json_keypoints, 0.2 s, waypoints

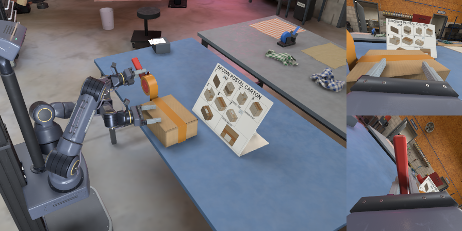R 626 166 184, 100 3 0, 2 -54 84, 22. L 552 -122 115, 97 -23 -4, -23 -97 0, 100. Base. Camera -16 -1264 1083, 40 68 -61, 87 -50 1
{"right": {"points": [505.8, 162.0, 183.6, 625.4, 177.4, 166.1, 626.1, 154.6, 201.1]}, "left": {"points": [435.3, -94.1, 120.0, 538.0, -180.2, 114.8, 565.8, -63.5, 114.7]}, "base": [0.0, 0.0, 0.000]}

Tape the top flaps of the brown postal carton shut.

{"right": {"points": [506.9, 157.0, 186.4, 626.7, 166.3, 178.2, 627.0, 155.7, 195.1]}, "left": {"points": [436.5, -94.7, 114.6, 539.1, -180.7, 105.5, 566.7, -63.8, 105.5]}, "base": [0.0, -0.1, 0.000]}
